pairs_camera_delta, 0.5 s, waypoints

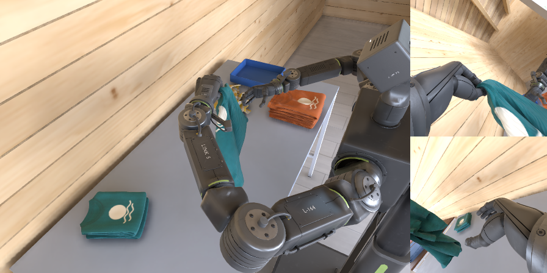R 185 -131 1151, -45 78 -45, -88 -29 38, 57, tips 13 5 104, 18 74 105, 3 74 105, -10 75 102, -22 73 92. L 39 -139 850, 26 -13 96, -12 98 16, 1, tips 14 -31 105, 17 -45 106, 4 -43 106, -10 -38 102, -23 -40 92. Base. Camera 981, -5 -73 -68

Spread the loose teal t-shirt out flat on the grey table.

R: position x=-22 y=+14 z=-20 rotation rx=-4.0 ry=-5.3 rz=-3.0 grip=+1 thumb thumb_x=+0 thumb_y=+0 thumb_z=+0 middle middle_x=+0 middle_y=+1 middle_z=+0 little little_x=-1 little_y=+3 little_z=-1 | L: position x=+0 y=-1 z=-1 rotation rx=+0.5 ry=+7.5 rz=+6.9 grip=-1 thumb thumb_x=+3 thumb_y=-35 thumb_z=-19 index index_x=-2 index_y=+22 index_z=-10 middle middle_x=+0 middle_y=+11 middle_z=-6 ring ring_x=+0 ring_y=-1 ring_z=+0 little little_x=+0 little_y=+0 little_z=+0 | base forward=+0 left=+0 turn_left=+0.0
